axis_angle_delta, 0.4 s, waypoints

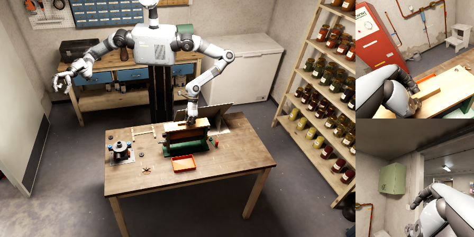R 593 -421 556, 81 14 -57, 51 -63 58, 19, tips 16 22 123, 26 70 125, 6 44 75, -13 40 67. L 436 261 261, 2 -25 -97, -94 -34 7, 7, tips 16 -36 122, 25 -60 124, 6 -61 124, -14 -43 56. Base. Camera 1562 309 1288, -74 -7 -66, -10 99 1

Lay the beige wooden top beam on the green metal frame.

right position: 0.0 0.0 0.0; gripper: 1.9; thumb: 0.0 0.0 0.0; index: 0.0 0.0 0.0; middle: 0.0 0.0 0.0; ring: 0.0 0.0 -0.1
left position: -0.1 0.0 -1.3; rotation: -0.06 0.35 0.93 0.1; gripper: 0.0; thumb: 0.8 -3.8 -2.1; index: -0.2 2.4 -1.2; middle: 0.0 2.3 -1.4; ring: 0.0 0.0 0.0
base: 0.0 0.0 0.0
